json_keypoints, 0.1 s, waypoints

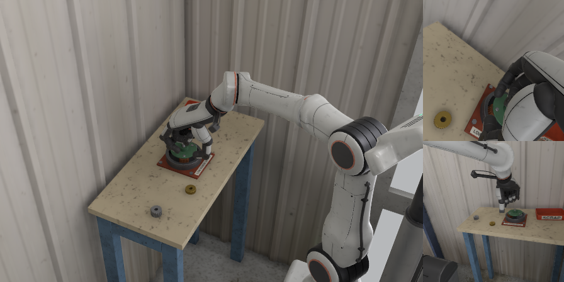R 560 -177 821, -1 2 -100, 100 4 -1, 23, tips 24 36 154, 24 97 156, 9 62 103, -14 56 90, -31 56 82. Camera 17 874 1880, 31 -70 -65, -91 -42 2
{"arm": {"points": [561.2, -178.6, 941.0, 538.4, -177.5, 821.3, 581.0, -175.6, 820.8], "thumb": [23.6, 35.9, 154.5], "index": [23.7, 97.1, 156.4], "middle": [9.0, 62.4, 103.3], "ring": [-13.9, 55.6, 90.1], "little": [-30.5, 55.7, 82.3]}}

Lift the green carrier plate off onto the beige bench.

{"arm": {"points": [575.2, -196.2, 947.7, 553.7, -191.7, 827.7, 595.9, -199.9, 827.6], "thumb": [23.6, 35.7, 154.0], "index": [23.7, 97.2, 156.5], "middle": [9.0, 61.6, 104.8], "ring": [-13.9, 56.6, 92.1], "little": [-29.7, 55.5, 84.2]}}
